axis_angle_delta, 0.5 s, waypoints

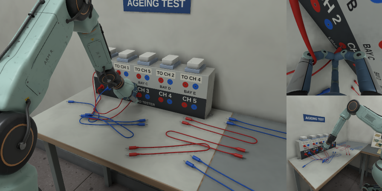R 609 194 54, 69 4 -73, 41 -85 34, 0, tips 0 -8 133, 6 4 131, -7 7 134. Base. Camera -153 -468 546, 71 56 -43, 61 -79 -3

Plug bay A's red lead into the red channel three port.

position: 0.8 -0.1 -0.3; rotation: 0.00 0.38 0.92 0.1; gripper: 0.0; thumb: 0.0 0.9 -0.6; index: -0.9 -0.6 -0.7; middle: 1.1 -1.0 -1.0
base: 0.0 0.0 0.0
